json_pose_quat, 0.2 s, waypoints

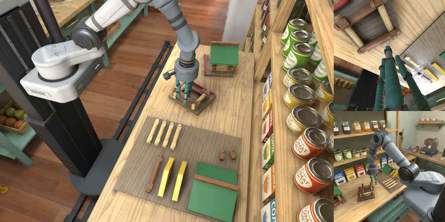R 536 181 105, 0 0 -100, 99 -13 0, 38. Base. Camera 668 -496 814, -20 61 -76, 95 30 -1
{"arm": {"position": [0.536, 0.181, 0.105], "rotation": [0.001, -0.753, -0.658, -0.002], "gripper": 0.038}, "base": [0.000, 0.000, 0.000]}

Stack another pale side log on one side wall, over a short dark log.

{"arm": {"position": [0.537, 0.151, 0.102], "rotation": [0.002, -0.805, -0.593, 0.000]}}
